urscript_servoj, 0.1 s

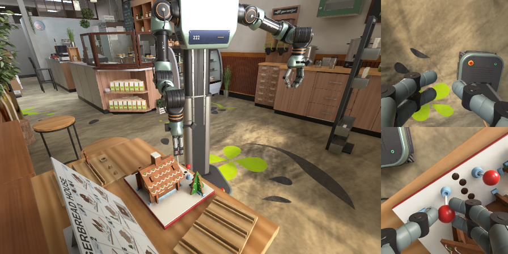R joints 9 5 84 4 -92 4, 469 -270 118, 0 -1 -100, 100 -8 1, 12, tips 0 -15 145, 12 13 146, -12 15 146. L joints -13 72 128 68 -90 125, 352 381 331, 0 0 -100, -1 -100 0, 17, tips 0 18 146, 12 -17 147, -12 -17 146. Torso joints 891. Base. Camera 1146 -394 546, -88 24 -42, 27 96 -2
servoj([0.1536, 0.0841, 1.4604, 0.0782, -1.6067, 0.0682]) # right
rq_move(230) # right
set_thumb([0.000, -0.015, 0.145]) # right
set_index([0.012, 0.013, 0.146]) # right
set_middle([-0.012, 0.015, 0.146]) # right
servoj([-0.2301, 1.2511, 2.2341, 1.1790, -1.5777, 2.1896]) # left
rq_move(220) # left
set_thumb([0.000, 0.018, 0.146]) # left
set_index([0.012, -0.017, 0.147]) # left
set_middle([-0.012, -0.017, 0.146]) # left
set_torso([0.891])
set_base([0.000, 0.000, 0.0000])

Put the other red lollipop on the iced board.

servoj([0.1673, 0.0807, 1.4253, 0.0788, -1.5895, 0.0649]) # right
rq_move(255) # right
set_thumb([0.000, -0.005, 0.141]) # right
set_index([0.012, 0.005, 0.143]) # right
set_middle([-0.012, 0.008, 0.144]) # right
servoj([-0.2340, 1.2581, 2.2352, 1.1827, -1.5704, 2.1921]) # left
rq_move(218) # left
set_thumb([0.000, 0.019, 0.146]) # left
set_index([0.012, -0.017, 0.146]) # left
